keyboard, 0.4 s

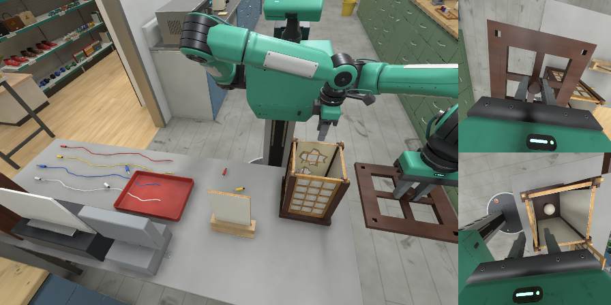R 264 495 530, 0 100 -1, -24 -1 -97, 40. L 389 477 279, -1 100 -1, -98 0 21, 27. Base. Camera 819, -6 73 68, 100 8 0

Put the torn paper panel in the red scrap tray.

R> a1 f35 w6 x13 L> x27
